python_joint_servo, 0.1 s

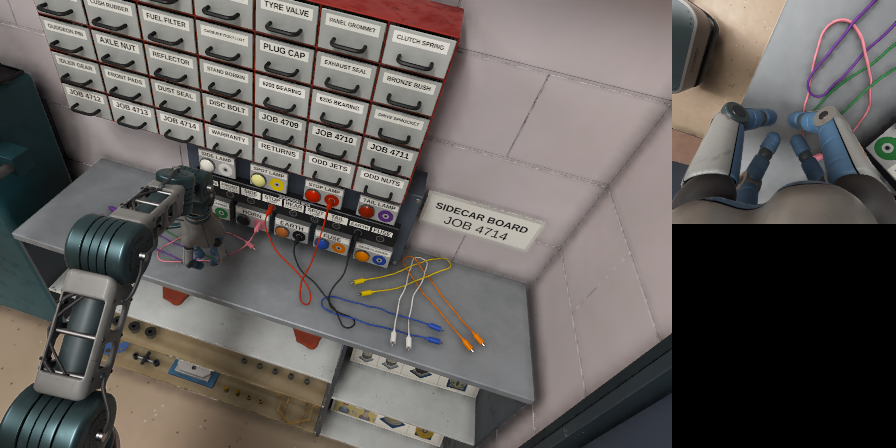R joints -51 42 44 71 3 61 18, 661 191 766, 7 -2 -100, 97 -22 7, 34, tips 0 -26 157, 20 0 158, 0 27 157, -20 0 157. Torso joints 439. Base. Camera 41 -232 1644, 71 12 -70, 30 -94 14
arm.servo_j([-0.886, 0.740, 0.763, 1.243, 0.054, 1.069, 0.318])
arm.gripper.move(0.034)
arm.move_thumb(0.000, -0.026, 0.157)
arm.move_index(0.020, 0.000, 0.158)
arm.move_middle(0.000, 0.027, 0.157)
arm.move_ring(-0.020, 0.000, 0.157)
torso.move(0.439)
base.move(0.000, 0.000, 0.000)

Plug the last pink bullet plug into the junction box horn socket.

arm.servo_j([-0.868, 0.717, 0.783, 1.209, 0.055, 1.083, 0.320])
